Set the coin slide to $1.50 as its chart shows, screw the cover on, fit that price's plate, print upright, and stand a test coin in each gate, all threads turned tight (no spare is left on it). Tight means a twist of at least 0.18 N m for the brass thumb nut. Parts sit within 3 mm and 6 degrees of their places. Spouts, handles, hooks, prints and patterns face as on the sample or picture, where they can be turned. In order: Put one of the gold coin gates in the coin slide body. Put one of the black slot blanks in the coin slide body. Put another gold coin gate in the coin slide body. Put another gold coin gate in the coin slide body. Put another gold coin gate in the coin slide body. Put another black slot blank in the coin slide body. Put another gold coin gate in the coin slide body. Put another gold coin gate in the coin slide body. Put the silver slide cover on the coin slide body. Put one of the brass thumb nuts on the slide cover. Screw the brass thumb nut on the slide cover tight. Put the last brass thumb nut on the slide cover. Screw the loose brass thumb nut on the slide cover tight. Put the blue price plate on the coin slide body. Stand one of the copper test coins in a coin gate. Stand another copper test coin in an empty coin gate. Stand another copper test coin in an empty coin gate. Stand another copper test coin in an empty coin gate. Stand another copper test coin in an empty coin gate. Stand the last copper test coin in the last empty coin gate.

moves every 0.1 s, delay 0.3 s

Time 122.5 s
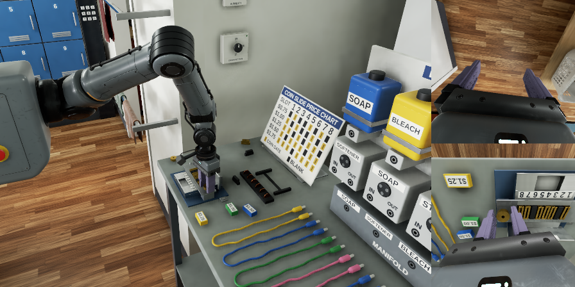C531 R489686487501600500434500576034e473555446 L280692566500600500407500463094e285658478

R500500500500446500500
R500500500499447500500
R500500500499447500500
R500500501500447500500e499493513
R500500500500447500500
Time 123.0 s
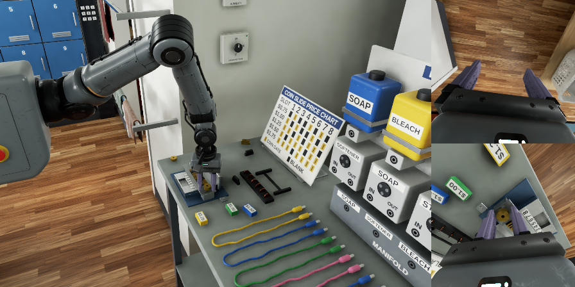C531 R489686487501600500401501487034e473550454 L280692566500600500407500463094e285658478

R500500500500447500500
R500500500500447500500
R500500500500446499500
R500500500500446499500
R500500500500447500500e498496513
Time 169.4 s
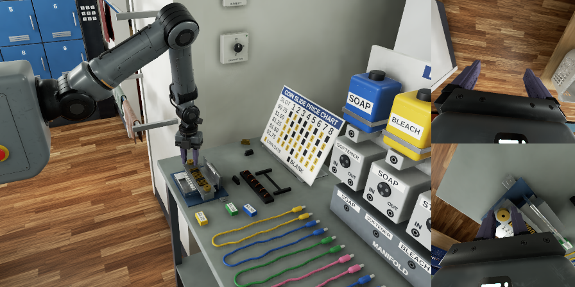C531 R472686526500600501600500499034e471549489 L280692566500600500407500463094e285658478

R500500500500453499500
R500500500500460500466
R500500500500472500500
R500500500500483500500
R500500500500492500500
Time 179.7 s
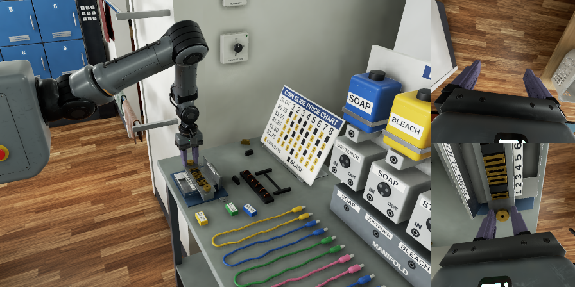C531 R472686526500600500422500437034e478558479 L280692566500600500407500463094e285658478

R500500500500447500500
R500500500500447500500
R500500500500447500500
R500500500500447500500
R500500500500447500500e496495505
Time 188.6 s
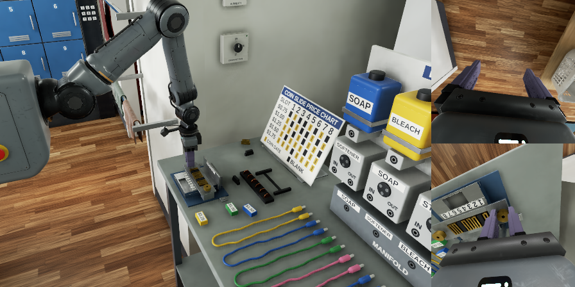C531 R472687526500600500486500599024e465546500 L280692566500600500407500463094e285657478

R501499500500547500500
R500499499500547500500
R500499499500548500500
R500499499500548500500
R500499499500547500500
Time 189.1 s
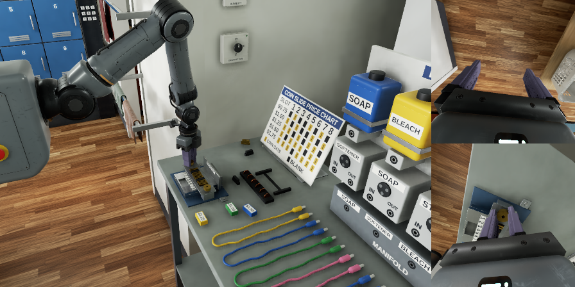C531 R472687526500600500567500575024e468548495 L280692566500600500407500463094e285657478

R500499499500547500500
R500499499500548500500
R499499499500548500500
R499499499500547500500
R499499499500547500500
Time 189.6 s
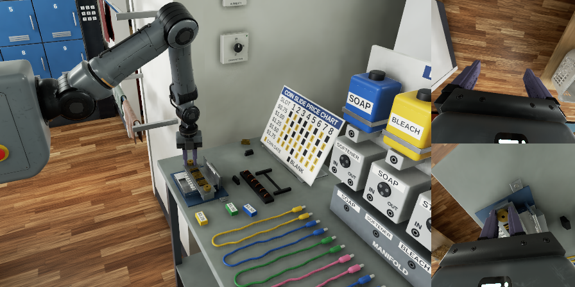C531 R472687526500600500600500492024e472551490 L280692566500600500407500463094e285657478

R499499499500548500500
R499499499500548500500e505506489
R499499499500547500500
R498499499500547500500
R498499499500547500500
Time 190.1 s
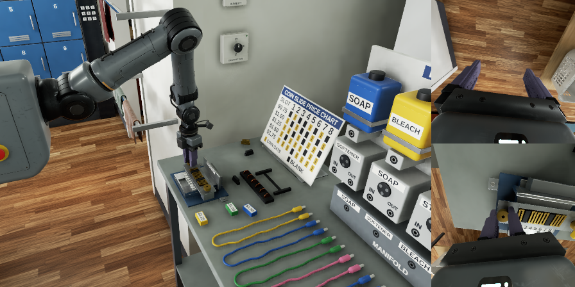C531 R472687526500600500554500416024e475554485 L280692566500600500407500463094e285658478

R498499500500544501500
R498499500500540501500
R498499500500536500500
R498499500500534500500
R498499500501533501500
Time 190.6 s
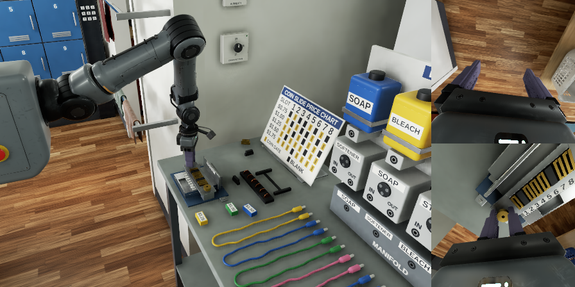C531 R472687526500600500472500404024e477557481 L280692566500600500407500463094e285658478

R499499500501530501500
R499499500500519500500
hold
hold
R499499500500501500510
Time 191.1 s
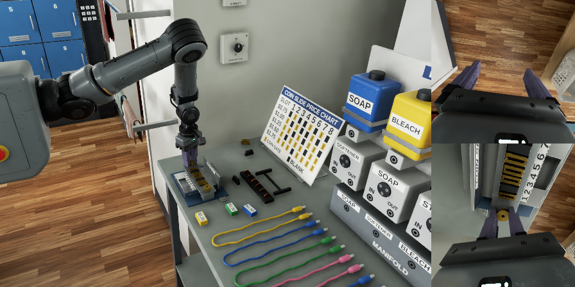C531 R472687526500600501428501431026e478558479 L280692566500600500407500463094e285658478

hold
hold
hold
hold
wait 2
R501497500
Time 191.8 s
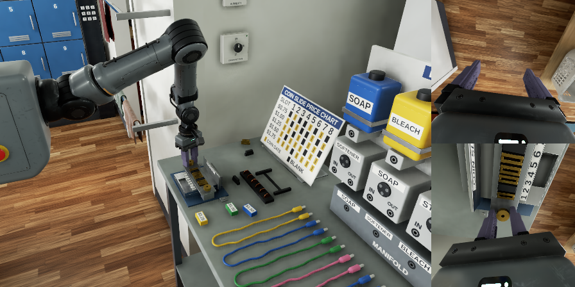C531 R472686526500600500427500432036e478558479 L280692566500600500407500463094e285658478

R501492499
R504484495
R509477490500501501504
R518478482500502501500
R525484474500502500500e492484475
R528491469500502500500
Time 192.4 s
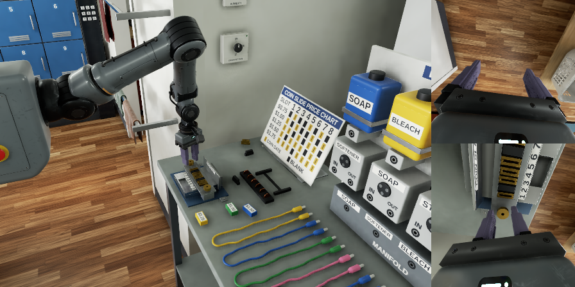C531 R473681524500600500427500432036e476553474 L280692566500600500407500463094e285658478

R530497466500503500500
R532500466500503500500
R531501466499503500500
R532503465499503500500
R532506465500502500500
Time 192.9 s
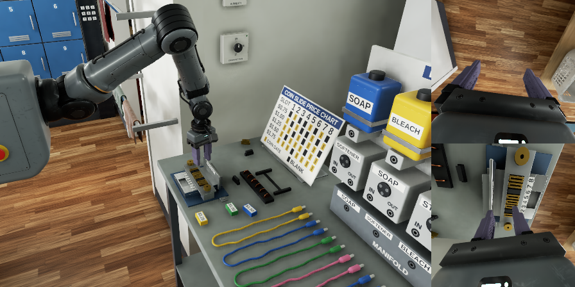C531 R488675509500600501424500435040e472546463 L280692566500600500407500463094e285658478

R532509466500502500500
R531512466500503500500
R530513466500503500500
R531513466500503499500
R531513467500503499500
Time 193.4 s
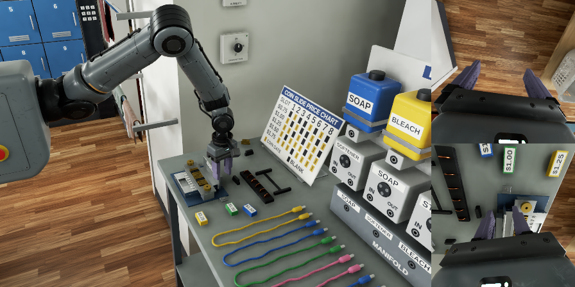C531 R506679490499600500421499439040e473548458 L280692566500600500407500463094e285658478

R528513469500502500500
R522512477
R515511485500501500500
R507508492
R502505497499501499500
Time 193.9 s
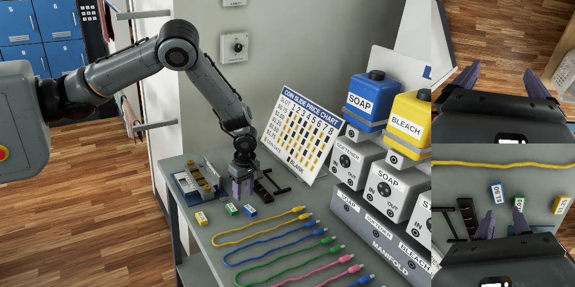C531 R523687471499600500418499443040e477557455 L280692566500600500407500463094e285658478

hold
hold
hold
R500504500
R500508501500499500500
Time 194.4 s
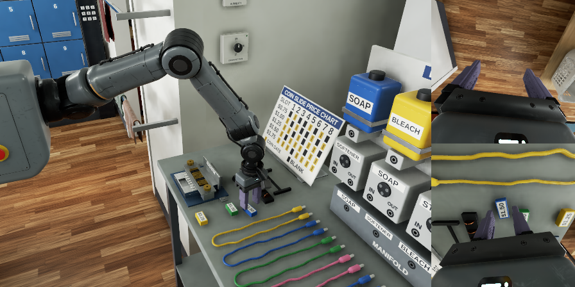C531 R525689469500600500417500444040e478559455 L280692566500600500407500463094e285658478

R500511501
R500511500501499500460
R500508500
R500504500
hold
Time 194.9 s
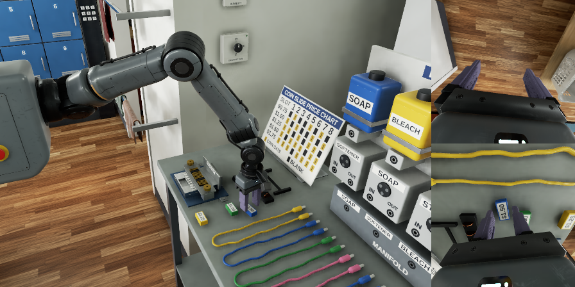C531 R525693469500600500418500443040e479562456 L280692566500600500407500463094e285658478

hold
hold
hold
R500497500
R500493500
R497486502499501500500
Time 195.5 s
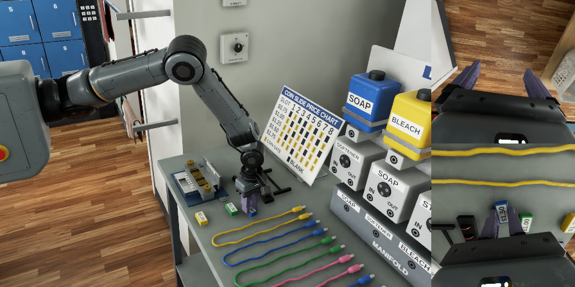C531 R525694469500600501418500443024e480563456 L280692566500600500407500463094e285658478

R491480505
R480480511500502500500
R470483516500503500500
R463485520500503500500
R461487522500504500500e489484493
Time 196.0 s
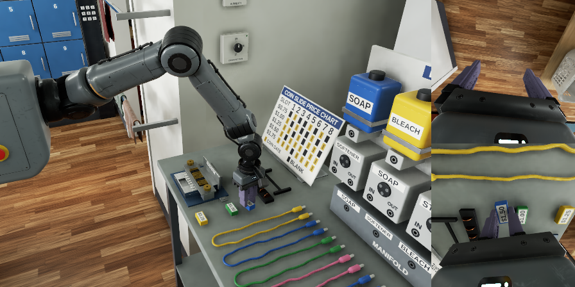C531 R521686472500600500417500445024e476555455 L280692566500600500407500463094e285658478

R461490522500504501500
R460492522500504501500
R459495522500504500500
R460498522500503500500
R460500522500503501500
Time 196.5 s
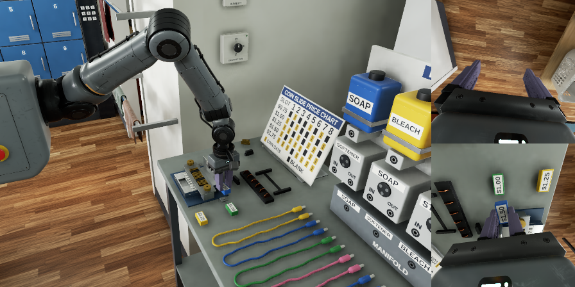C531 R499680483500600499413500451024e470547452 L280692566500600500407500463094e285658478

R459502523500504501500
R461505522500504500500
R464507520500503500500
R471509516500502500500
R481510510500502500500
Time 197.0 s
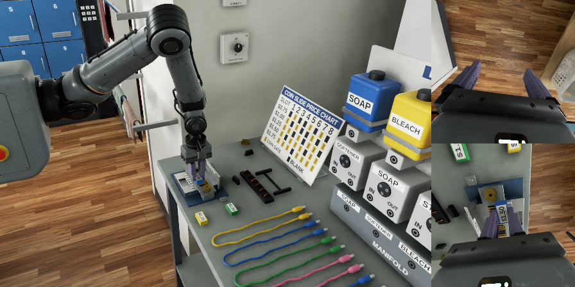C531 R476680496501600499410500457024e471547456 L280692566500600500407500463094e285658478

R491508505
R498504502
R500502500
hold
hold
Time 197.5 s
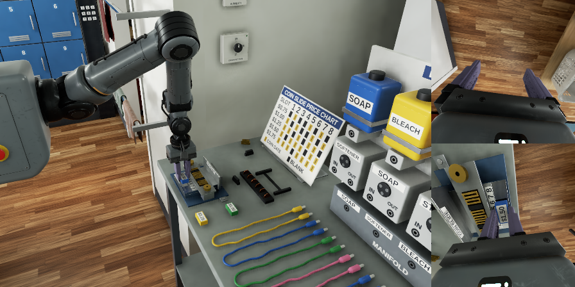C531 R467684501501600499408500460024e475551462 L280692566500600500407500463094e285658478

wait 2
R500502500501500501500
R500504500
R500505500
R500505501
R500505500
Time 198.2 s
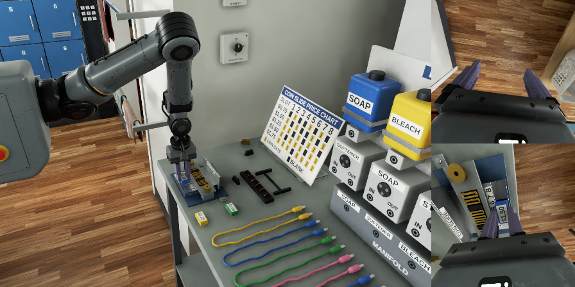C531 R467685500500600500408500460024e475552462 L280692566500600500407500463094e285658478

R500505500
R500505500
R500505500
R500504500
R500503500
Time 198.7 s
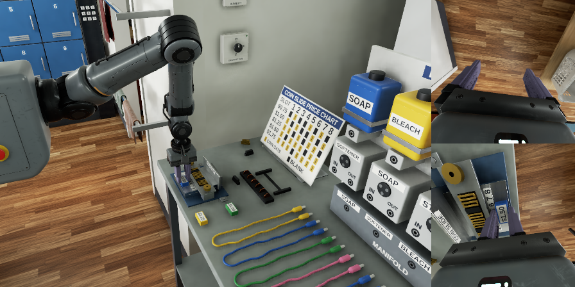C531 R467688501500600500408500460024e476554463 L280692566500600500407500463094e285658478

hold
hold
R500500500500500500510
R500500500500500500508
hold
hold
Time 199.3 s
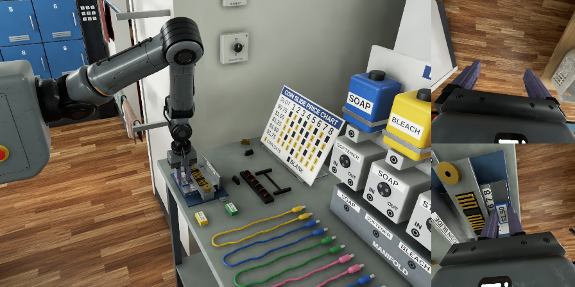C531 R467689501500600500408500460024e477555464 L280692566500600500407500463094e285658478

hold
R500497500500499500500
R501493500500498500500
R506488502500495500500
R512485504500490500484
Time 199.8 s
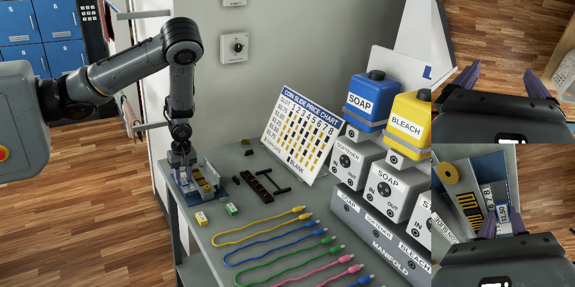C531 R467689501500600500409500459032e477554464 L280692566500600500407500463094e285658478

R517486505500486500500
R520488506500483500500e496493496
R522489507500482500500
R522490508500482500500
R523491508500482500500
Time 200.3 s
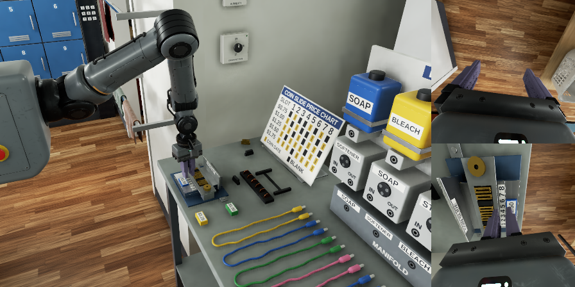C531 R474682503500600500419500441016e474549461 L280692566500600500407500463094e285658478

R523492507500482500500
R523495507500482500500
R523498507500482500500
R523499508500482500500
R524500508500482500500
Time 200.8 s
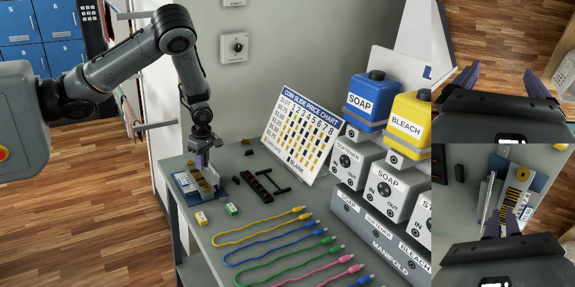C531 R487677507499600500445500417016e472547464 L280692566500600500407500463094e285658478

R525501508500482499500
R524501508500482499500
R523503508501482500500
R524505507501482500500
R524506507500482500500
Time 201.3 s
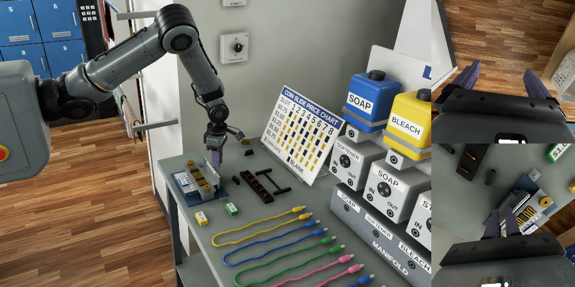C531 R500677512500600500477500403016e474549471 L280692566500600500407500463094e285658478

R523506507500482500500
R524507508500482499500
R524507507500482499500
R523507508500482500500
R522507507500483500500
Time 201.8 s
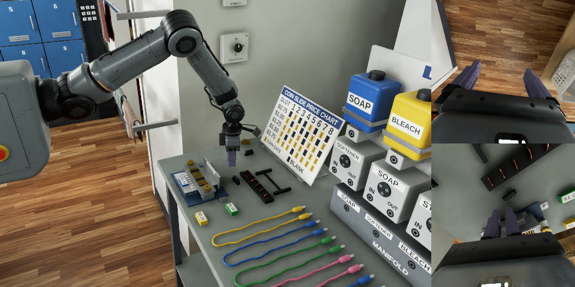C531 R514681516499600500512500401016e476554480 L280692566500600500407500463094e285658478

R517508506500486499500
R512509504500491499500
R506508502500496500500
R502505500
hold
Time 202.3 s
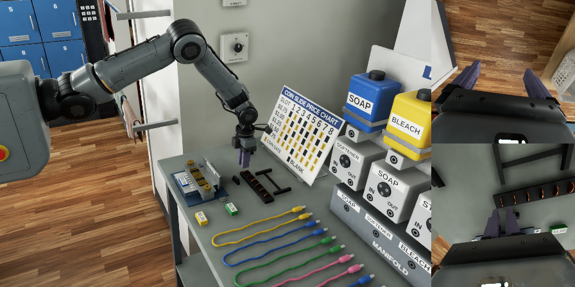C531 R524685520500600499540500408016e477561487 L280692566500600500407500463094e285658478

hold
hold
R500502501
R500505501501500500500
R499509500
R499512500
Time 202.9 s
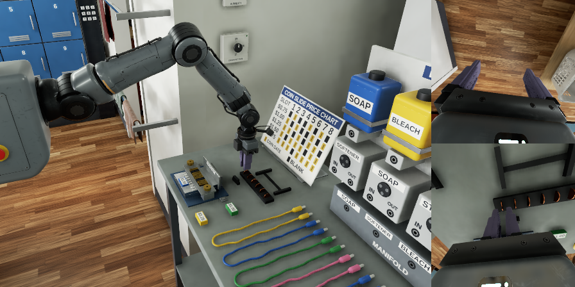C531 R525687520500600499540500409016e478562488 L280692566500600500407500463094e285658478

R500511500500500499500
R500508500500500499495
R500505500
R500503500500500500495
hold
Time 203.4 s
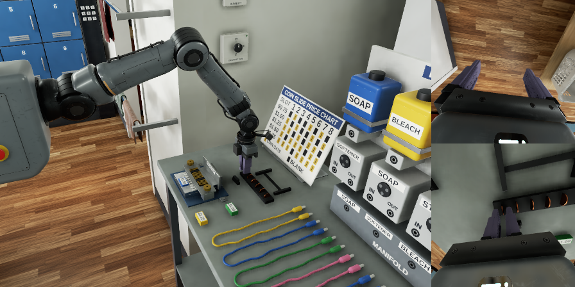C531 R524692520500600500541500409016e479566489 L280692566500600500407500463094e285658478

R500500500500500500496
hold
hold
R500500500500500500497
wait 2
R500500500500500500497
hold
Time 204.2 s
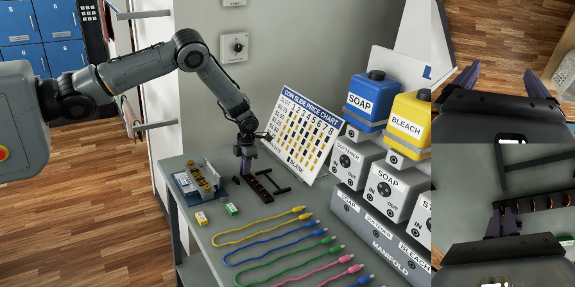C531 R524693520500600500541500409006e479566489 L280692566500600500407500463094e285658478

hold
R500497500
R500493500
R496485500
R490480499
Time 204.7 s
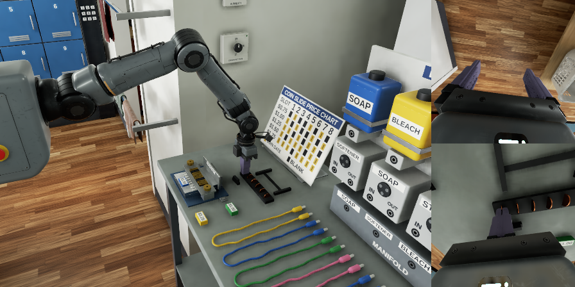C531 R524692520500600500541500409001e479566489 L280692566500600500407500463094e285658478

R480478498
R469479499
R462480499
R459482498
R458484498
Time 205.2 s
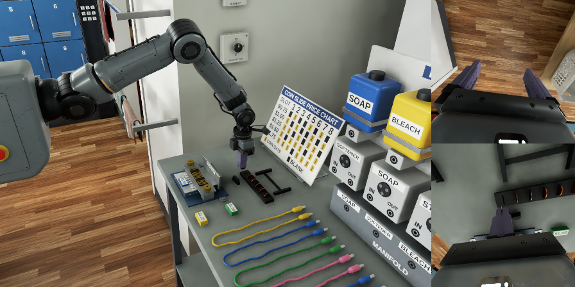C531 R518683519501600500541500409001e475555484 L280692566500600500407500463094e285658478

R457485498
R457490498
R458497498
R459506498
R463512498
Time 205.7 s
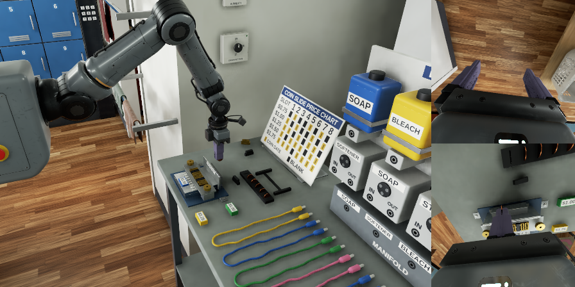C531 R495674518501600500540500409001e469542478 L280692566500600500407500463094e285658478

R472516498
R483515499
R492510500
R498505500
hold
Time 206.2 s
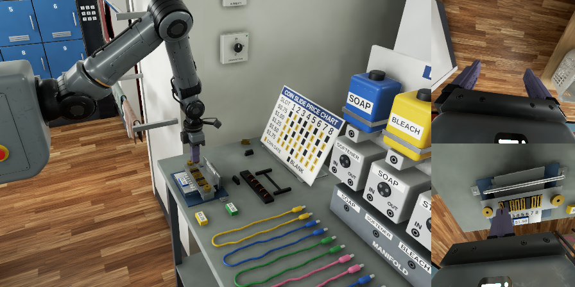C531 R475679517500600500541500409001e470544479 L280692566500600500407500463094e285658478

hold
hold
R501501501
R501504501
R500505500
R500505500
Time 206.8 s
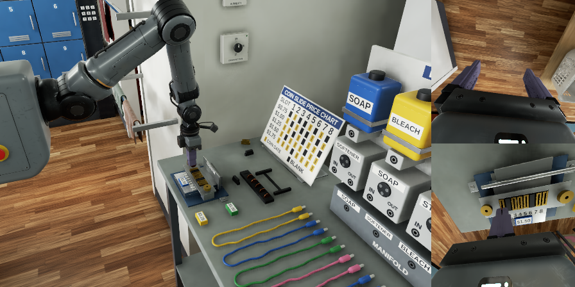C531 R474681517500600500541500409001e470545480 L280692566500600500407500463094e285658478

R500505500
R500505499
R500505499
R500505500
R501505500
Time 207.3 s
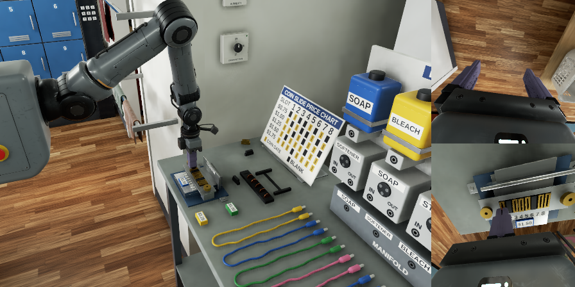C531 R474684517500600500541500409001e472547481 L280692566500600500407500463094e285658478

R501504500
R500503500
hold
hold
hold
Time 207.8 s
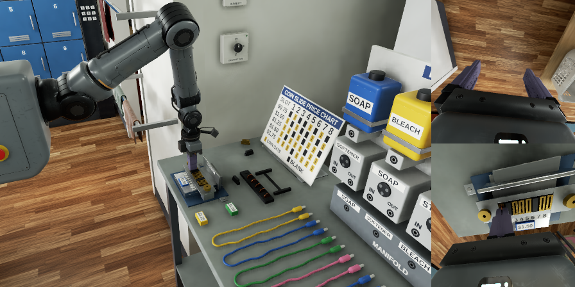C531 R475686517500600500541500409001e473549482 L280692566500600500407500463094e285658478

R500500500499499501509
hold
R500500500500500500500
hold
hold
hold
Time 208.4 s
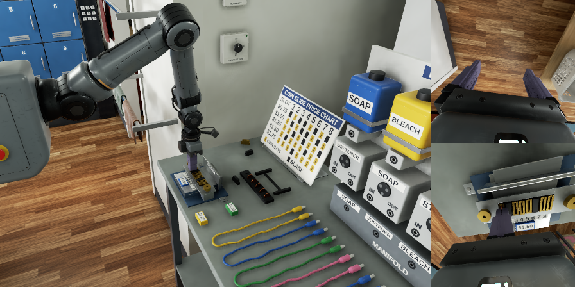C531 R475686517499600499541500409006e473549483 L280692566500600500407500463094e285658478

R500499500
R500497500
R500496500
R500495500
R501493500
R504493500
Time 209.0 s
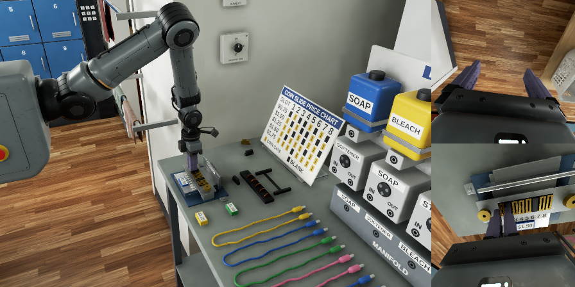C531 R475685517500600500541500409010e472548482 L280692566500600500407500463094e285658478

R511491499500500500506
R522486498e496492490
R533485497
R541490496
R544496496
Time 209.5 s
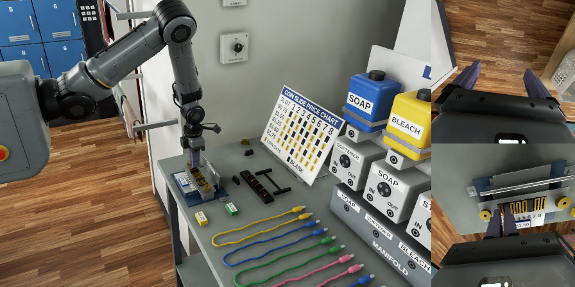C531 R480680516500600500541500409010e470545479 L280692566500600500407500463094e285658478

R546501496
R547505496
R546508496
R545510496
R543510496
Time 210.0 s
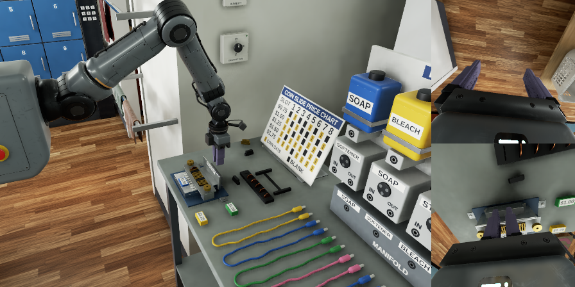C531 R507679514499600500541500409016e472548480 L280692566500600500407500463094e285658478

R538511497
R527512498
R516511499
R506507499
R501503500
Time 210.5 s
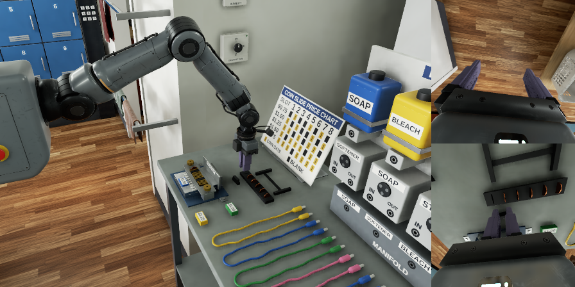C531 R527685513499600500541500409016e478560485 L280692566500600500407500463094e285658478

hold
hold
hold
R500502500
R500505500
R500509500500501500500
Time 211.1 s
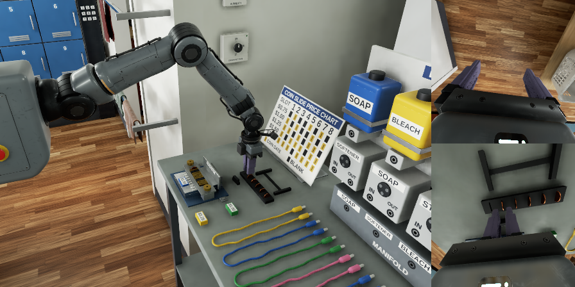C531 R527686513500600500541500409016e478562485 L280692566500600500407500463094e285658478

R501511500
R500511500
R500509500
R500505500
hold
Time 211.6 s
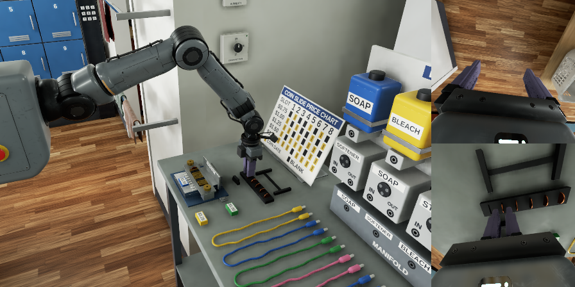C531 R528691513500600500540500408016e479565486 L280692566500600500407500463094e285658478

hold
R500500500500500499495
hold
R500500500500500500495
R500500500500500501496
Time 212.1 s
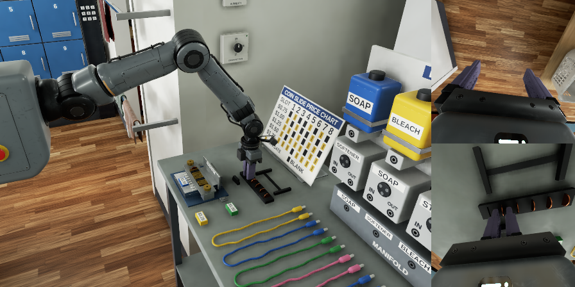C531 R528693513500600500540500408016e480566487 L280692566500600500407500463094e285658478

hold
hold
R500501500500500500497
R500501500500500500497
hold
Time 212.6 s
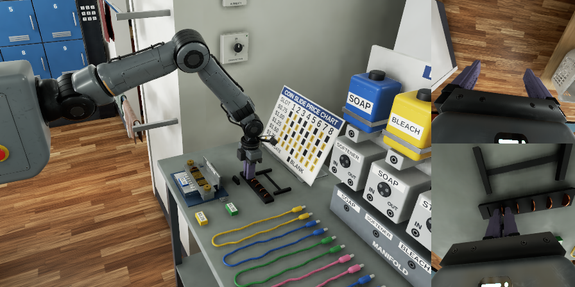C531 R528693513500600500540500408009e480566487 L280692566500600500407500463094e285658478

R500500500500500499497
hold
hold
hold
hold
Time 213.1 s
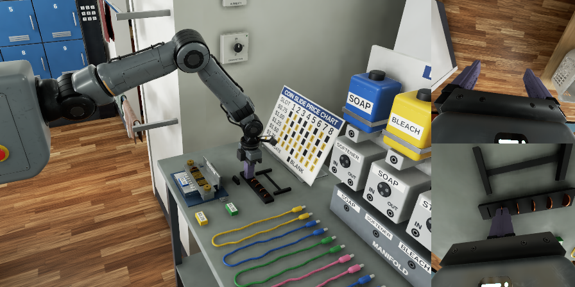C531 R528693513501600500540500408001e480566487 L280692566500600500407500463094e285658478

R500496500
R500492500
R497485500
R491479499
R480478499
R469479499500500501500
R462480499
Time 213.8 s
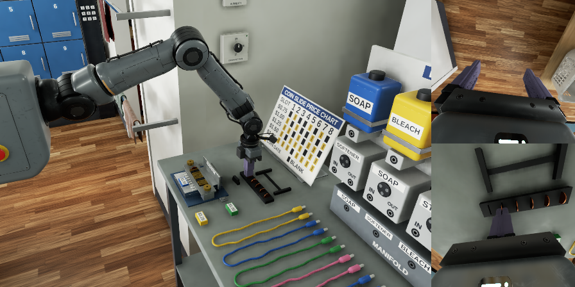C531 R526688513501600500540500408001e478560485 L280692566500600500407500463094e285658478

R459481499
R457483498
R456485498
R457490499
R457497499
